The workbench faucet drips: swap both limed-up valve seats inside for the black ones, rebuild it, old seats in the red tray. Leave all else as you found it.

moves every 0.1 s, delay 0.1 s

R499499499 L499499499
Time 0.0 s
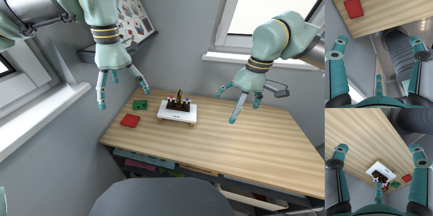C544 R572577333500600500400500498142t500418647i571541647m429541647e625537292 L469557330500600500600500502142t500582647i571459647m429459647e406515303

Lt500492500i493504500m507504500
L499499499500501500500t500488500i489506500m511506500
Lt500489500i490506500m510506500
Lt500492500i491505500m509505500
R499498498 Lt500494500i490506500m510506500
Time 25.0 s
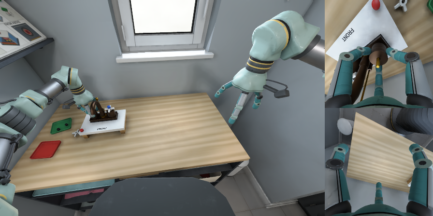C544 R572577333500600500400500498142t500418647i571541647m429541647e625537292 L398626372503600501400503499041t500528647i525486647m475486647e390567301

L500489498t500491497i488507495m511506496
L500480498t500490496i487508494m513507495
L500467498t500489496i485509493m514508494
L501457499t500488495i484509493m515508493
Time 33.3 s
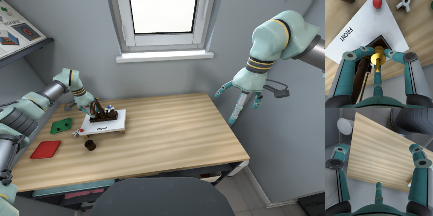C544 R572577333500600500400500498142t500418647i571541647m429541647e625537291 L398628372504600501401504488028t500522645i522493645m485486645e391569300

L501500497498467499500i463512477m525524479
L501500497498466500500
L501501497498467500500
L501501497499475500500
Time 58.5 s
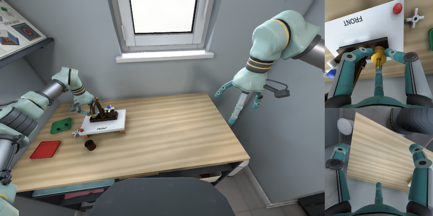C544 R572577333500600500400500498142t500418647i571541647m429541647e625537291 L398627372504600501409504459033t500525646i521488647m479488646e391568300

L500498498503564500500i498501499m501500500
L501498498502552500500t500496499i494504497m506503498
L501499499502528500500t500492498i489507496m511506496
L500499499500492500500t500491497i488508495m512506495
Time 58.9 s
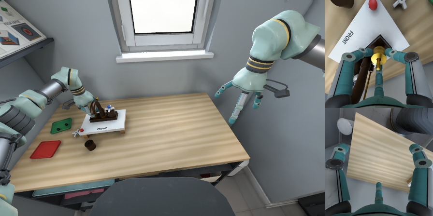C544 R572577333500600500400500498142t500418647i571541647m429541647e625537292 L398627372505600500401504513031t500524646i519488646m479489646e390566301

L500499499499460500500e505507503
L500499499497438500500t500493497i491506496m510505496
L500499498497435500500t500495498i493504497m507504497
L500499498499469500500t500498499i497501499m502501499
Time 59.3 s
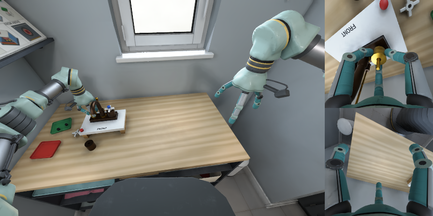C544 R572577333500600500400500498142t500418647i571541647m429541647e625537292 L398627372504600501403504475031t500524646i520488646m480488646e390568300

L500499498501512500500t500501500i500499500m499500500
L500499498502549500500t500502500i501499500m498499500
L500498498503564500500t500500501i499501500m501500500
L500498499502552500500t500496499i494504498m506503498
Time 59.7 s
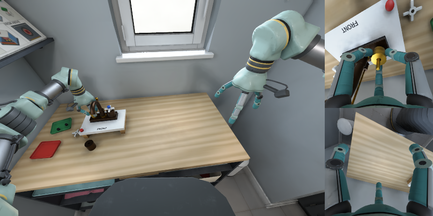C544 R572577333500600500400500498142t500418647i571541647m429541647e625537292 L398627372504600501401505490034t500526646i521487646m478488646e390567300

L500498499502532500500t500491497i489507495m512506495
Lt500491496i488508494m513507495
Lt500493497i490507495m510505496
Lt500494498i491507496m509504497
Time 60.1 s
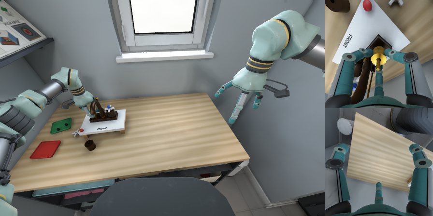C544 R572577333500600500400500498142t500418647i571541647m429541647e625537292 L398627372505600501402504518031t500523646i519487646m479489646e390566300

hold
Li492507496
Lt500495498
L501498498500496500500i493507497m509503497
L501498498499477500500
L500498498498455500500i493506497m508503497
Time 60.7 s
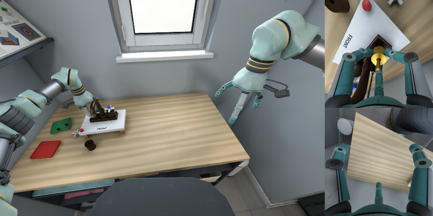C544 R572577333500600500400500498142t500418647i571541647m429541647e625537292 L398627372505600501401504516031t500524646i520488646m480489646e390566300

L500498498497437500500e507510504
L500498498497435500500t500496499i494503498m505503498
L500498498498469500500t500499499i498501499m502501499
L501498498500512500500t500501500i501500500m499500500
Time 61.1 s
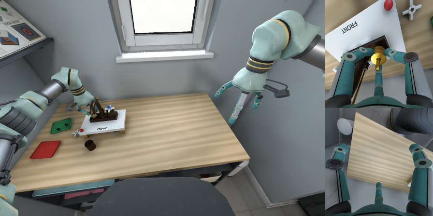C544 R572577333500600500400500498142t500418647i571541647m429541647e625537291 L398627372504600501409504460032t500524646i521488647m480488646e391569300

L501498498502549500500t500502500i502499500m498499500
L501498498503564500500t500500501i498501499m501500500
L500498498503552500500t500496499i493504498m506503498
L500498498502528500500t500491497i488507495m512507495
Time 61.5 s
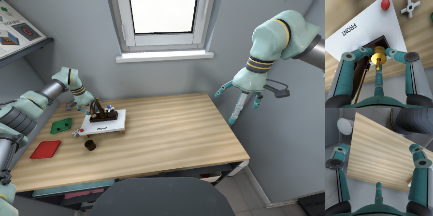C544 R572577333500600500400500498142t500418647i571541647m429541647e625537292 L398627372505600500400505499034t500526647i521488646m478488646e390567300

L500499499500492500500t500490496i488508494m513507494
L500499499498460500500t500493498i491507496m511505496
L500498499497438500500t500494498m509504496
L500498498497435500500t500496498i493504497m506504497
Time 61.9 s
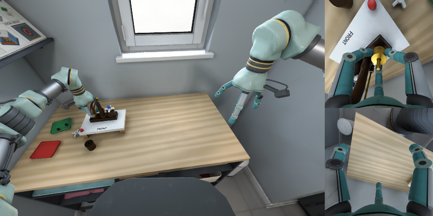C544 R572577333500600500400500498142t500418647i571541647m429541647e625537292 L398627372505600501400505501031t500524646i520489646m480488646e390567300

L500498498499469500500t500498499i497501499m502502499
L500498498501512500500t500501500i500499500m499500500
L500498498502549500500t500502500i501499500m498499500
L500498498503565500500t500499500i499501499m501500500
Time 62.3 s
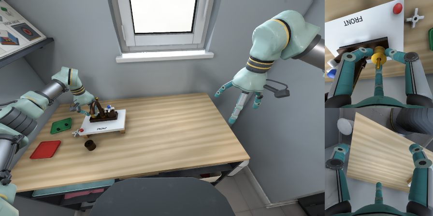C544 R572577333500600500400500498142t500418647i571541647m429541647e625537291 L398627372504600501409504459033t500525646i521488646m479488646e390568300

L501498498502552500500t500496499i494504498m506503498
L500499498502528500500t500491497i489507495m511506495
L500499498500491500500t500491497i487508495m513507495
L500499499499460500500t500492497i490508495m511505496e505507503
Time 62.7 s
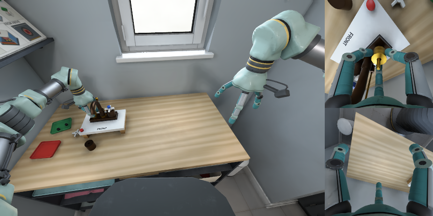C544 R572577333500600500400500498142t500418647i571541647m429541647e625537292 L398626372505600500401504513032t500524646i519488646m479489646e390566300

L500499499497438500500
L500499498497435500500t500494498i492505497m508504497
L500499498499469500500t500498499i497501499m502502499
L500499498501512500500t500501500i500499500m499500500
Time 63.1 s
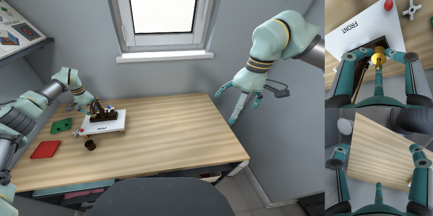C544 R572577333500600500400500498142t500418647i571541647m429541647e625537292 L398626372504600501409504459031t500524646i520488646m480488646e390568300

L500499498502549500500t500502500i501499500m498499500
L500499498503565500500t500500501i499502499m501500500
L501498499502552500500t500496499i494505498m506503498
L501498499501528500500t500491497i489507495m512506495
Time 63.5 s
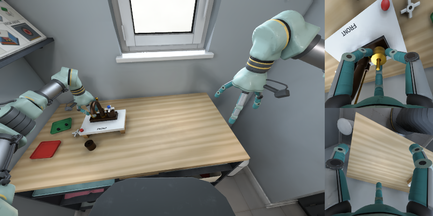C544 R572577333500600500400500498142t500418647i571541647m429541647e625537292 L398627372505600501400505499034t500525646i521487646m478488646e390567300

L500498499500491500500t500491496i488508494m513507495
L500498499499460500500t500492497i490507495m511505496
L500498498498438500500m510505496e505510503
L500498498497435500500t500495498i492505497m507504497
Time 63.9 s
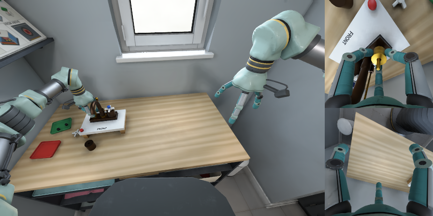C544 R572577333500600500400500498142t500418647i571541647m429541647e625537292 L398627372505600501400505493031t500524646i520488646m480488646e390567300

L500498498498469500500t500498499i497502499m502502499
L500498498500512500500t500501500i500499500m499500500
L500498498502549500500t500502500i501499500m498500500
L500498498503565500500t500500501i499501500m501500500
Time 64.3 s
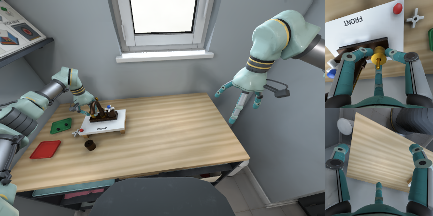C544 R572576333500600500400500498142t500418647i571541647m429541647e625537291 L398626372504600500406504465034t500525646i521487646m479488646e390568300

L500498498503553500500t500496499i494504498m506503498
L501498499502528500500t500491497i489507495m511506496
L501498498500491500500t500491496i488508494m513507495
L500498499498460500500t500493497i490507495m511505495
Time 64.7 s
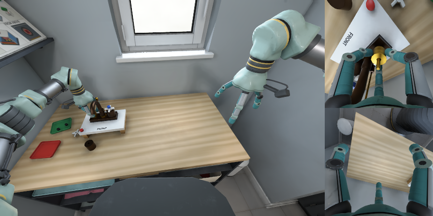C544 R572576333500600500400500498142t500418647i571541647m429541647e625537292 L398626372505600501401504514032t500524646i519487646m479489646e390566300

L500498498497438500500m510505496
L500498498497435500500t500495498i492504497m507504497
L500498498499469500500t500498499i497501499m502502499
L500498498501512500500t500501500i500499500m499500500
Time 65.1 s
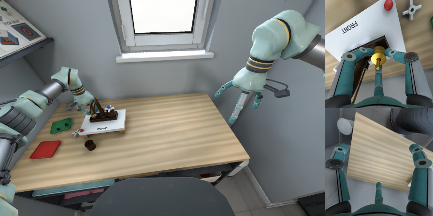C544 R572577333500600500400500498142t500418647i571541647m429541647e625537291 L398626372504600501409504460031t500524646i521489646m480487646e390568300

L500498498502549500500t500502500i501498500m498500500
L500498498503564501500t500500501i499501499m501501500
L501498498502552500500t500496499i494505498m506503498
L501499498501528500500t500492498i489507496m511506496
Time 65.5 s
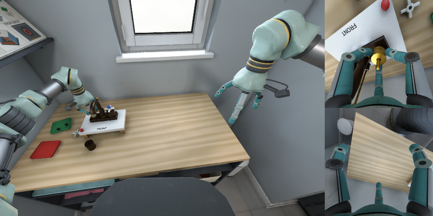C544 R572576333500600500400500498142t500418647i571541647m429541647e625537292 L398626372504600501400504499034t500525646i521487646m478488646e390566300

L501499499500492500500t500490496i486508494m514508494e505504503
L500498499499460500500i488508494m514507494
L500498499498438500500t500494497i491505496m509504496
L500498498497435500500t500496499i493503498m506503498
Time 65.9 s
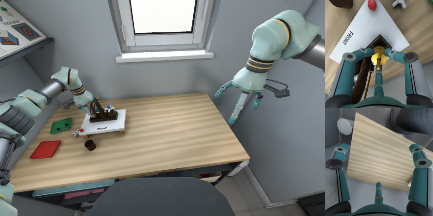C544 R572577333500600500400500498142t500418647i571541647m429541647e625537292 L398626372504600501400504493030t500523646i520489646m480488646e390567300

L500498498499469500500t500499499i497501499m502502499
L500498498500512500500t500501500i500499500m499500500
L500499498502549500500t500502500i501499500m498500500
L500499498503565500500t500500501i498501500m501500500
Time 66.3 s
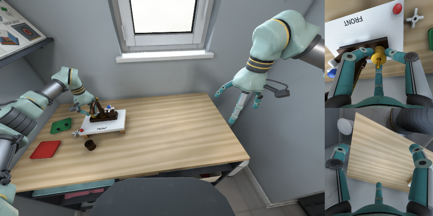C544 R572577333500600500400500498142t500418647i571541647m429541647e625537292 L398626372504600501409504459032t500525646i521488646m479488646e390568300

L500499498503553500500t500496499i494505498m507502498
Lt500492497i489507495m511506496
Lt500492497i489507495m511506496
L500498499t500494498i491506496m510505496
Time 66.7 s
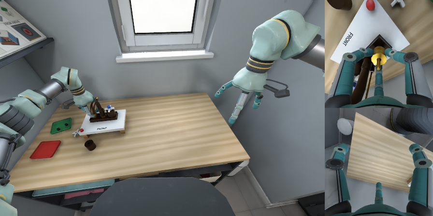C544 R572577333500600500400500498142t500418647i571541647m429541647e625537292 L398626372504600501401504516030t500524646i519488646m479489646e390566300

Lm509504496
Li492505497m508504497
Lt500495498i493505497
Lt500496498m508503497
L500498499500496500500t500496499i494505497m507503497
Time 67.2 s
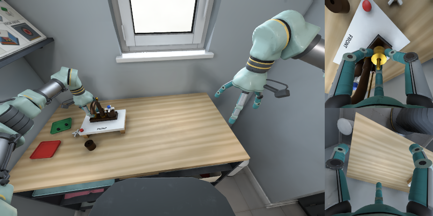C544 R572577333500600500400500498142t500418647i571541647m429541647e625537292 L398626372505600501402504518031t500524646i519488646m480489646e390566300

L500498498499477500500
L500498498498455500500i493505497
L500498498497437500500e507510504
L500498498497434500500t500497499i494502498m504503498
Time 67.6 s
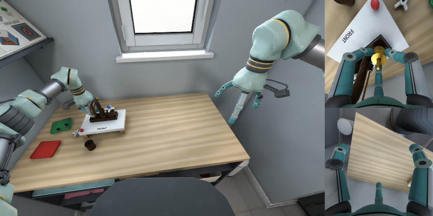C544 R572577333500600500400500498142t500418647i571541647m429541647e625537292 L398626372504600501401504484031t500524646i520489646m480488646e390567300

L501498498499469500500t500499499i498501499m501501499
L501498498501512500500t500501500i501500500m499500500
L501498498502549500500t500502500i502499500m498499500
L500498498503564500500t500499500i498501499m500501500
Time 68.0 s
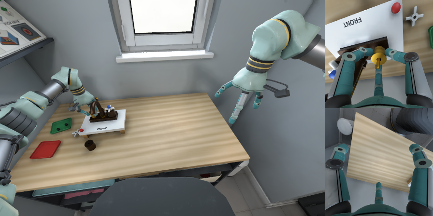C544 R572577333500600500400500498142t500418647i571541647m429541647e625537291 L398626372504600501406504465033t500525646i521488647m479488646e390569300

L500499498502552500500t500496499i493503498m505503499
L500499499501528500500t500492497i488506495m511506496
L501499499500492500500t500489496i486509494m515508494
L501499499498460500500t500493498i490507496m511505496
